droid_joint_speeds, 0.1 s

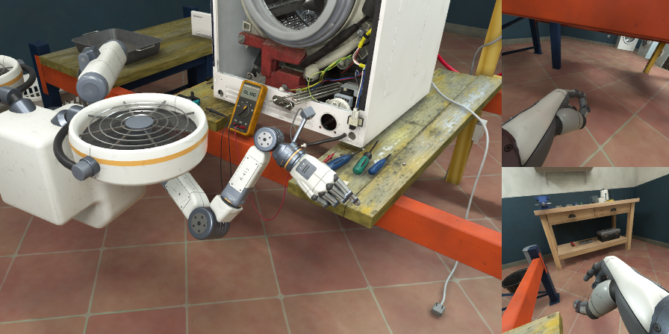R joints -47 55 110 103 15 -94 79, 63 -723 647, 39 -65 -66, -73 -65 21, 26, tips 15 19 125, 15 75 125, 6 43 74, -10 40 66, -21 39 60. L joints -20 53 -45 130 -39 -36 126, 298 71 256, 26 -67 -69, -95 -29 -8, 0, tips 33 -78 94, 28 -110 122, 6 -40 64, -10 -38 59, -22 -38 55. Torso joints 18. Camera -779 -915 1238, 75 39 -53, 47 -88 1

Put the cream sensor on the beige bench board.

done
